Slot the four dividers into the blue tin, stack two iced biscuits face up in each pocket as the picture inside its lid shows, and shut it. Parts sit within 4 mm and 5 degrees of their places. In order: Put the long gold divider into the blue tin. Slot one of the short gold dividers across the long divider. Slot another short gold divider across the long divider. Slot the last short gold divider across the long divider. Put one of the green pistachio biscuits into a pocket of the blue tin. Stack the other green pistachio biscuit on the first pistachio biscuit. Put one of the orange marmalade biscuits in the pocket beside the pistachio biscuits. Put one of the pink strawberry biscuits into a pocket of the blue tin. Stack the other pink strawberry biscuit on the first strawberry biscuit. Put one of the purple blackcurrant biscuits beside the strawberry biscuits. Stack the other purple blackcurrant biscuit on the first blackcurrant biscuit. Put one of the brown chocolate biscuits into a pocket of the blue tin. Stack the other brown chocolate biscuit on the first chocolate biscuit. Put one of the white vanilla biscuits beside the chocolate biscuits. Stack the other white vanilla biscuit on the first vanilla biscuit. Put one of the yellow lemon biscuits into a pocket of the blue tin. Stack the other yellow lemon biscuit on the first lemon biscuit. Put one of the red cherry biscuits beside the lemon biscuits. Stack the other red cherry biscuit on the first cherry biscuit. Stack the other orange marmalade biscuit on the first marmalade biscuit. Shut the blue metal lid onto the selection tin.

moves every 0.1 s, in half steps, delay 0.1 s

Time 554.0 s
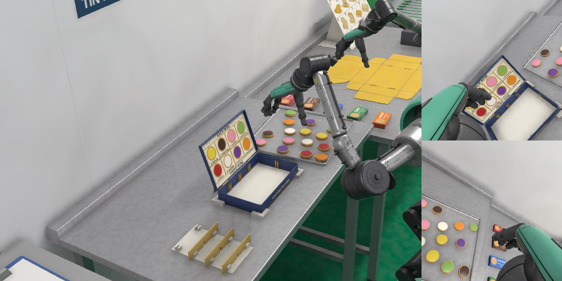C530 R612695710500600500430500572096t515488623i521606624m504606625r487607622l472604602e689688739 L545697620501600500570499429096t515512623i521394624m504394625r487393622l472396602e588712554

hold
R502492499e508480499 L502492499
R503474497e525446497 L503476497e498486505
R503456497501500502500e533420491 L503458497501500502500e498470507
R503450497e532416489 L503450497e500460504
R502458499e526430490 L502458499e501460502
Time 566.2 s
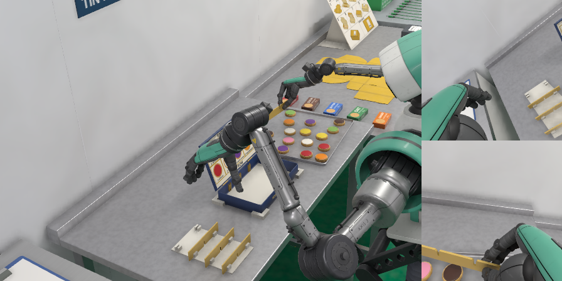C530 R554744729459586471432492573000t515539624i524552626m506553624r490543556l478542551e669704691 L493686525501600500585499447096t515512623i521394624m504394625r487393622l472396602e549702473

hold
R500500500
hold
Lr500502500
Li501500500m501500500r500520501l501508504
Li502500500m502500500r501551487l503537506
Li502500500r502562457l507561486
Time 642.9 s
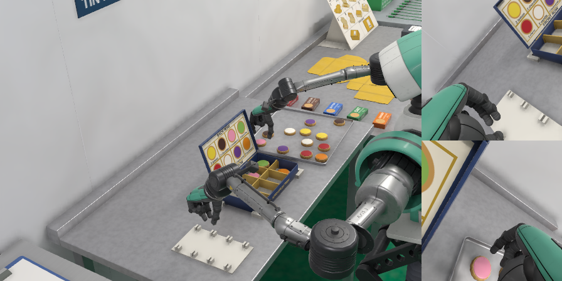C530 R531756700501600500424501565035t515513624i515581626m506543574r490540566l478539559e635695690 L485737556500600500560500420014t515468624i523438626m507439625r490460566l479461559e551694470

R498508505
hold
hold
R500514500
R500528500
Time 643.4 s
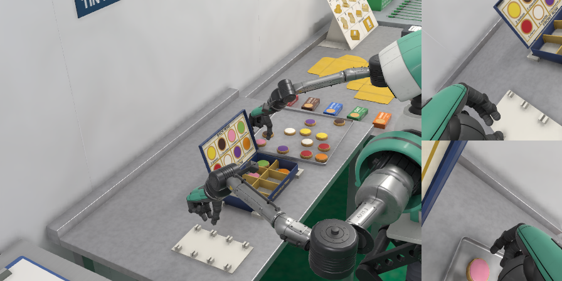C530 R530758702500600500422500563035t515513624i515581626m506543574r490540566l478539559e635696690 L485737556500600500560500420014t515468624i523438626m507439625r490460566l479461559e551694470

R500536500
R501530502
R501518502
R500506500
hold
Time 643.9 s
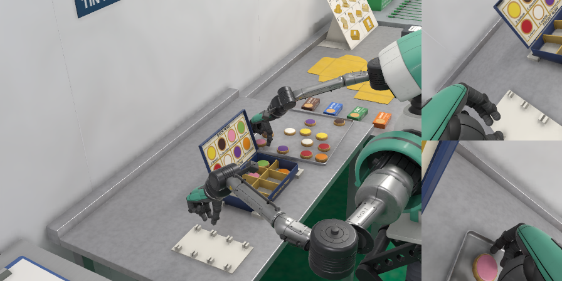C530 R530765702500600500422500563034t515513624i515581626m506543574r490540566l478539559e634699689 L485738556500600500560500420014t515468624i523438626m507439625r490460566l479461559e551694470

hold
R498502501t500503500i500497500
Rt500508500i500492500
Rt500502500i500498500
R500504500t501506499i501494499m500500498r500500498l501501499
Rt501506499i501494499m500500497r500500497l501501497
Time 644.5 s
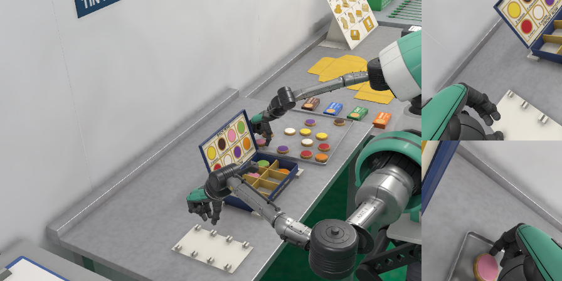C530 R530765702500600500422500563028t515517624i515576625m506543574r490540565l478539559e633699689 L485737556500600500560500420014t515468624i523438626m507439625r490460566l479461559e551694470

Rm500500497
R500500500t500505500m500500497r500500497l500500497
R502492499i500495500m500500497r500500497
R502474495m500500497l500501498
R506458487500504500500
R517454455500510500500t500506499i501494499m500501498r500501498l500501498
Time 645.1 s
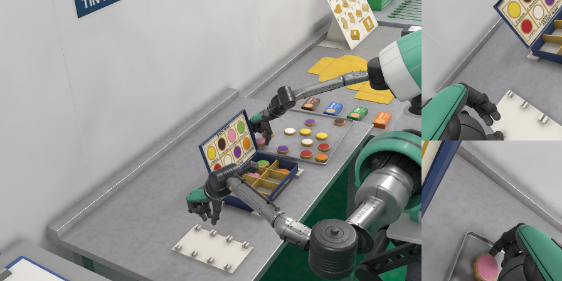C530 R530763702500600500422500563025t515519624i515574625m506544568r490540561l478540555e634698689 L485738556500600500560500420014t515468624i523438626m507439625r490460566l479461559e551694470

R529460422500516500500
R537468402500522500500
R537472393499524498500
R528470390499526498500
R513472390499528498500
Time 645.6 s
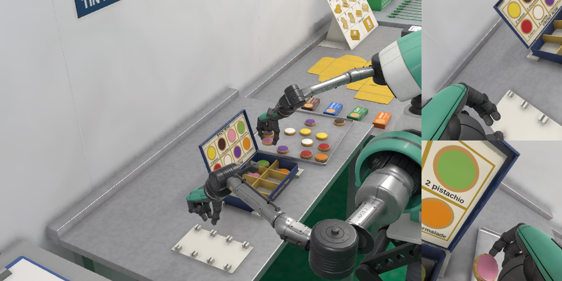C530 R537754683499600500433499574026t515519624i515574625m506545567r490541559l478541553e636695690 L485737556500600500560500420014t515468624i523438626m507439625r490460566l479461559e551694470

R480482394499530498500
R448498400499534498500
R427510408499534498500
R425516420499532498500
R439516438499526498500
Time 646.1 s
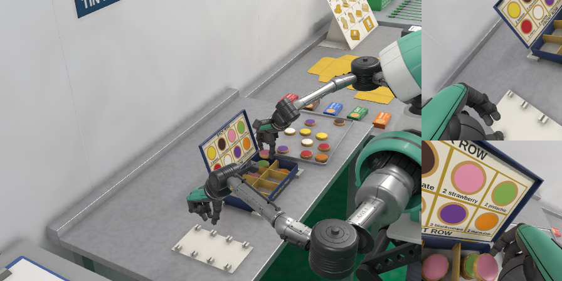C530 R530751657500600500456500590025t515519624i515574625m506545567r490541559l478541553e614695680 L485737556500600500560500420014t515468624i523438626m507439625r490460566l479461559e551694470

R455510457500518500500
R477504479501510502500
hold
hold
hold
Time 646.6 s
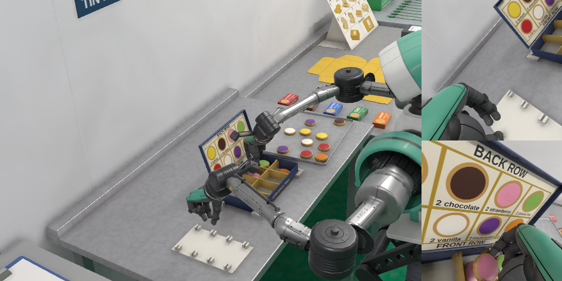C530 R520753647500600500470500595025t515519624i515574625m506545567r490541559l478541553e601697667 L485737556500600500560500420014t515468624i523438626m507439625r490460566l479461559e551694470

R500516500500498500500
R502534499
R502542499
R503536501t501505500i500495500
R502522499t500502500i500498500
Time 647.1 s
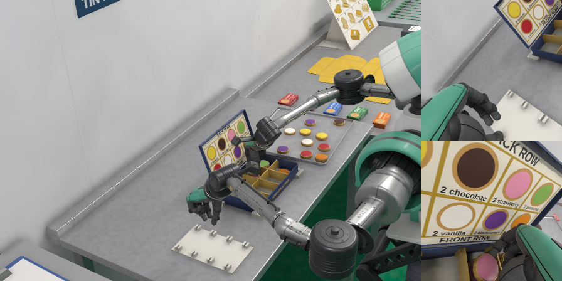C530 R520759647500600500469500595025t515519624i515574625m506545567r490541559l478541553e601699667 L485738556500600500560500420014t515468624i523438626m507439625r490460566l479461559e551694470

Rt500499500i500501500
R500502500t500499500
Rt500498500i500502500
hold
hold
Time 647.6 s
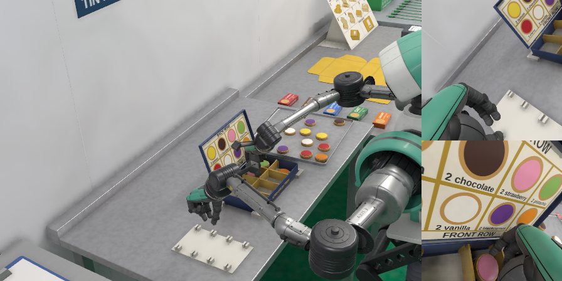C530 R521762647500600500469500595028t515517624i515576626m506545567r490541559l478541553e601701667 L485737556500600500560500420014t515468624i523438626m507439625r490460566l479461559e551694470

R501474502i500502500
R507452506t500499500i500503500
R534450527500498500500t500496500i500504500m500499503r500500502l500500502
R563468551500494500500m500499505r500500503l501498503
R577484575500494500500m500500505r500500504
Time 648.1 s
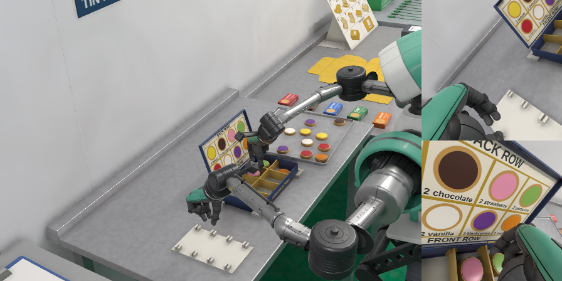C530 R525754650500600500468500595032t515514624i515579626m506544568r490541560l478541554e604697670 L485738556500600501560500420014t515468624i523438626m507439625r490460566l479461559e551694470

R576494588500494500500t500499500m500500504r500501503l501499503
R568502596499494498500m500500503r500500502
R560508599499494498500r500500502l500500502
R556512598500494500500l500500502
R550514594500494500500r500500502
